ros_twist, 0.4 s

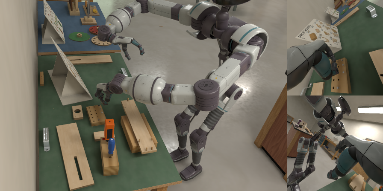R 455 -329 1035, -39 51 -77, -44 63 64, 96, tips 21 0 153, 29 117 155, 6 117 154. L 795 -107 897, 16 -7 -98, -14 99 -9, 0, tips 24 -46 133, 28 -68 135, 8 -55 82. Base. Camera 1322 1001 1888, -48 -64 -60, -85 51 13

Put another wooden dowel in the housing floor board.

right_twist: {linear: {x: 0.000, y: 0.000, z: 0.000}, angular: {x: 0.00, y: 0.00, z: 0.00}}
right_gripper: {position: 0.097}
right_thumb: {thumb_x: 0.000, thumb_y: 0.000, thumb_z: 0.000}
right_index: {index_x: 0.000, index_y: 0.000, index_z: 0.000}
right_middle: {middle_x: 0.000, middle_y: 0.000, middle_z: 0.000}
left_twist: {linear: {x: -0.186, y: 0.110, z: 0.073}, angular: {x: 0.04, y: -0.01, z: -0.49}}
left_gripper: {position: 0.000}
left_thumb: {thumb_x: 0.001, thumb_y: -0.007, thumb_z: -0.004}
left_index: {index_x: 0.001, index_y: 0.008, index_z: -0.004}
left_middle: {middle_x: 0.000, middle_y: -0.002, middle_z: -0.005}
cmd_vel: {linear: {x: 0.000, y: 0.000}, angular: {z: 0.000}}
